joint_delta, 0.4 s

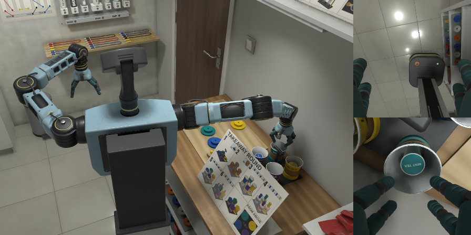R joints 53 110 -97 66 -56 47 81, 182 -769 126, 14 -15 -98, 72 69 0, 44, tips 19 -30 131, 19 30 131, -19 29 131, -19 -30 131. L joints 105 38 -93 85 -79 97 -43, 524 181 330, 0 0 -100, 0 -100 0, 112, tips 19 66 131, 19 -66 131, -19 -66 131, -19 66 131. Torso joints 761. Base. Camera -886 54 1207, 77 -19 -61, -23 -97 2

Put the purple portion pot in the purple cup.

R495508517505493512505499t500501500i500500500m500500500r500500500 B500500500
